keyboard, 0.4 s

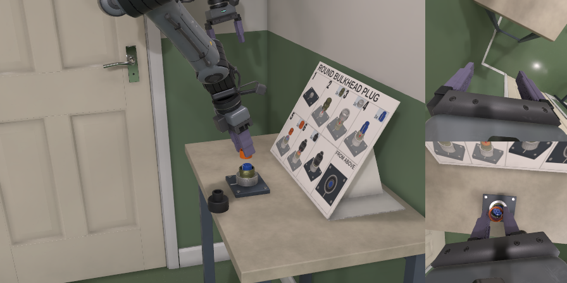R 61 476 1159, 29 95 14, 45 0 -89, 31. L 40 307 1695, 21 98 -8, -88 15 -44, 94. Base. Camera 584, -2 37 93, 100 4 0

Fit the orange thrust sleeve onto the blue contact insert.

R> d1 f13 s4 x12
